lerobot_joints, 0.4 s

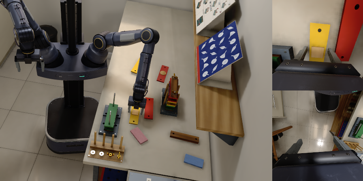R joints -9 6 6 96 -20 84 18, 391 -212 382, 0 0 -100, 0 100 0, 110. L joints 48 46 23 102 -60 39 1, 413 397 13, 0 0 -100, 28 96 1, 72. Torso joints 568. Base. Camera 1623 23 1535, -66 19 -72, 15 98 13
{"right_j1.pos": -9.3, "right_j2.pos": 6.0, "right_j3.pos": 6.1, "right_j4.pos": 95.7, "right_j5.pos": -20.0, "right_j6.pos": 84.3, "right_j7.pos": 18.5, "right_grip.pos": 100, "left_j1.pos": 48.1, "left_j2.pos": 45.7, "left_j3.pos": 23.2, "left_j4.pos": 102.2, "left_j5.pos": -60.4, "left_j6.pos": 38.8, "left_j7.pos": 0.9, "left_grip.pos": 65, "t1.pos": 567.9, "forward.pos": 0.0, "left.pos": 0.0, "turn_left.pos": 0.0}

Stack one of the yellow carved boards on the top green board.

{"right_j1.pos": -9.3, "right_j2.pos": 6.0, "right_j3.pos": 6.1, "right_j4.pos": 95.6, "right_j5.pos": -20.0, "right_j6.pos": 84.3, "right_j7.pos": 18.5, "right_grip.pos": 100, "left_j1.pos": 48.1, "left_j2.pos": 45.6, "left_j3.pos": 23.1, "left_j4.pos": 102.2, "left_j5.pos": -60.5, "left_j6.pos": 38.8, "left_j7.pos": 1.0, "left_grip.pos": 37, "t1.pos": 567.9, "forward.pos": 0.0, "left.pos": 0.0, "turn_left.pos": 0.0}
